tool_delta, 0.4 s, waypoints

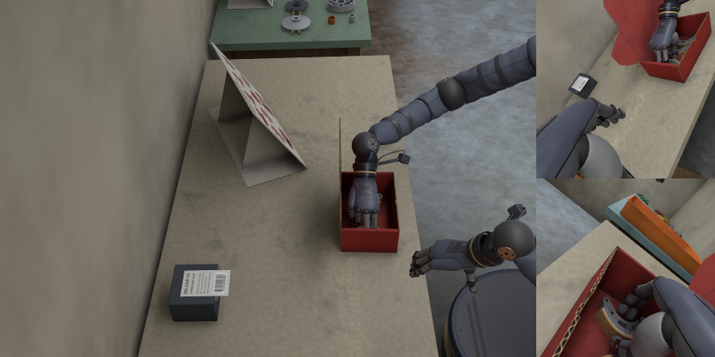R 186 1227 1075, -2 98 -20, -11 -20 -97, 31, tips 16 25 124, 23 71 126, 7 71 125, -10 43 56, -22 42 51. L 303 1048 776, 1 100 0, 83 0 -56, 96, tips 15 12 123, 21 -105 125, 4 -106 125, -13 -107 122, -28 -103 103. Base. Camera 1251, -5 69 72, 100 7 0

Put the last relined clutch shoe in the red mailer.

R500499497500500500503t500496500i500500500m500500500r500500500l501500500 L500500500t500500501i500498500m500500500r500500500l500499500
